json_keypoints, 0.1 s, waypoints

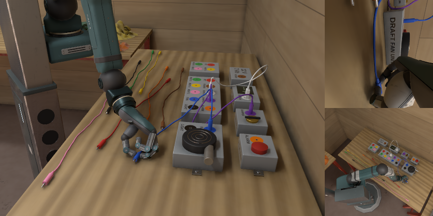R 0 -606 1, -54 -45 -71, 63 -77 1, 1, tips 18 35 105, 18 58 107, 7 44 67. Base. Camera -319 -1152 481, 53 71 -46, 81 -59 0
{"arm": {"points": [65.5, -552.0, 86.2, -6.5, -598.2, 1.4, 6.8, -614.4, 1.5], "thumb": [17.7, 35.3, 105.3], "index": [18.4, 58.5, 107.2], "middle": [6.5, 44.1, 67.5]}, "base": [0.0, 0.0, 0.000]}

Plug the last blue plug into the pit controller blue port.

{"arm": {"points": [65.2, -551.4, 94.3, -7.0, -598.5, 10.3, 5.8, -613.8, 10.3], "thumb": [18.6, 41.8, 102.9], "index": [19.8, 51.2, 103.7], "middle": [6.5, 44.7, 63.9]}, "base": [1.4, 0.0, 0.000]}
